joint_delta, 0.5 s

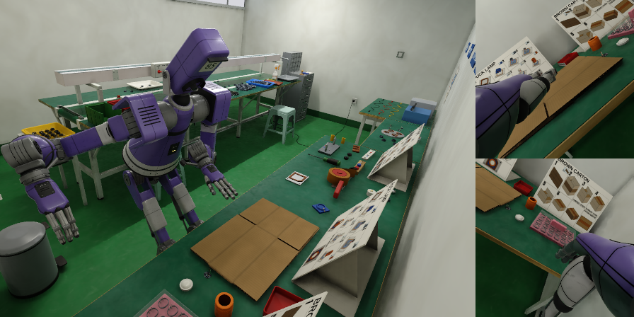R joints -28 41 88 117 92 -83 -20, 224 -532 971, 2 4 -100, 100 -2 2, 96, tips 15 -12 123, 21 106 124, 4 106 125, -13 107 122. L joints 21 9 -57 144 -40 -85 33, 332 -21 859, 34 -6 -94, -92 17 -34, 30, tips 55 -103 75, 27 -143 97, 5 -153 102, -18 -145 97. Torso joints 389. Base. Camera 933 -704 1522, -53 71 -46, 77 63 8

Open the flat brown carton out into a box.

R636503351506443535592500 L499501501499501502502499t501500500i500500500m500500500r500500500 T501 B500500500
